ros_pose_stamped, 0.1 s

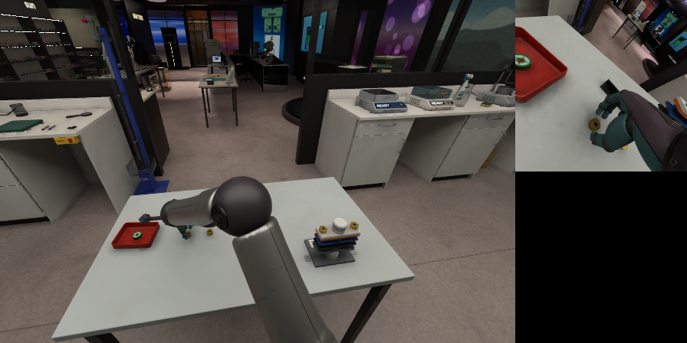R 636 258 32, 0 0 -100, 100 -10 0, 34, tips 15 22 125, 24 71 125, 6 71 125, -10 41 66, -21 39 59. Base. Camera 29 132 673, 81 -22 -54, -26 -97 0
pose: {position: {x: 0.6355, y: 0.2578, z: 0.0317}, orientation: {x: -0.741, y: -0.671, z: -0.002, w: 0.000}}
gripper: {position: 0.0338}
thumb: {thumb_x: 0.0150, thumb_y: 0.0222, thumb_z: 0.1246}
index: {index_x: 0.0237, index_y: 0.0710, index_z: 0.1254}
middle: {middle_x: 0.0060, middle_y: 0.0710, middle_z: 0.1250}
ring: {ring_x: -0.0102, ring_y: 0.0406, ring_z: 0.0660}
little: {little_x: -0.0210, little_y: 0.0394, little_z: 0.0595}
base: {forward: 0.0000, left: 0.0000, turn_left: 0.000}

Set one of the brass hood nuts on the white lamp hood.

pose: {position: {x: 0.6358, y: 0.2578, z: 0.0173}, orientation: {x: -0.741, y: -0.671, z: -0.002, w: 0.000}}
gripper: {position: 0.0339}
thumb: {thumb_x: 0.0146, thumb_y: 0.0226, thumb_z: 0.1242}
index: {index_x: 0.0242, index_y: 0.0708, index_z: 0.1256}
middle: {middle_x: 0.0060, middle_y: 0.0712, middle_z: 0.1251}
ring: {ring_x: -0.0103, ring_y: 0.0406, ring_z: 0.0652}
little: {little_x: -0.0213, little_y: 0.0394, little_z: 0.0588}
